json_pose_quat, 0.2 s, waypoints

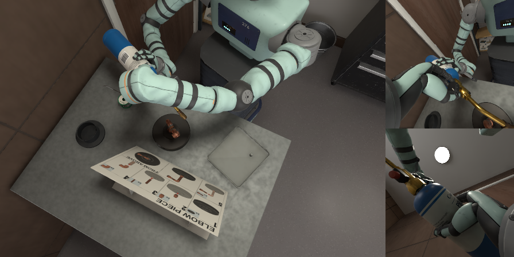R 484 -141 280, 92 -1 39, -39 1 92, 64, tips 14 3 104, 18 82 106, 5 77 106. L 498 -29 324, -17 9 -98, 37 93 2, 22, tips 14 -22 104, 17 -56 105, 2 -55 105. Base. Camera 689 314 979, -23 -22 -95, -68 74 -1
{"right": {"position": [0.484, -0.141, 0.280], "rotation": [0.595, 0.391, 0.387, 0.585], "gripper": 0.064, "thumb": [0.014, 0.003, 0.104], "index": [0.018, 0.082, 0.106], "middle": [0.005, 0.077, 0.106]}, "left": {"position": [0.498, -0.029, 0.324], "rotation": [0.090, -0.187, -0.978, -0.028], "gripper": 0.022, "thumb": [0.014, -0.022, 0.104], "index": [0.017, -0.056, 0.105], "middle": [0.002, -0.055, 0.105]}, "base": [0.000, 0.000, 0.000]}

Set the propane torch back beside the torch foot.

{"right": {"position": [0.484, -0.141, 0.282], "rotation": [0.593, 0.392, 0.388, 0.587], "gripper": 0.049, "thumb": [0.016, 0.048, 0.094], "index": [0.017, 0.066, 0.108], "middle": [0.006, 0.062, 0.104]}, "left": {"position": [0.497, -0.028, 0.324], "rotation": [0.090, -0.186, -0.978, -0.031], "gripper": 0.008, "thumb": [0.013, -0.023, 0.104], "index": [0.018, -0.055, 0.105]}}
